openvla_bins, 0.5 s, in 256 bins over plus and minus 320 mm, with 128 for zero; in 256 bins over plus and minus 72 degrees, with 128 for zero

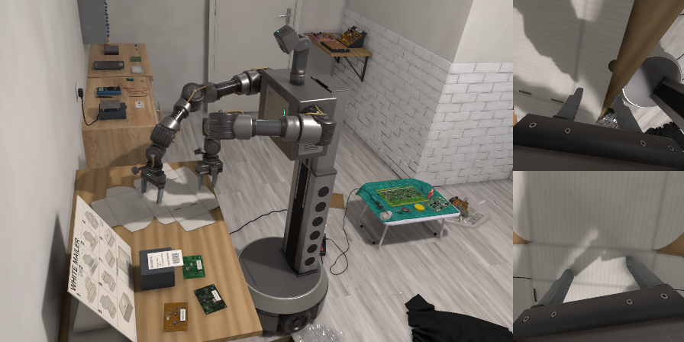R -454 106 1873, -19 89 41, -76 -40 52, 96. L -220 65 1925, -17 86 48, 83 -15 54, 55. Base. Camera 1139, 8 -84 -53

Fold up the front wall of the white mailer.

128 128 128 128 128 128 223 127 137 132 128 129 128 128 128 128 128
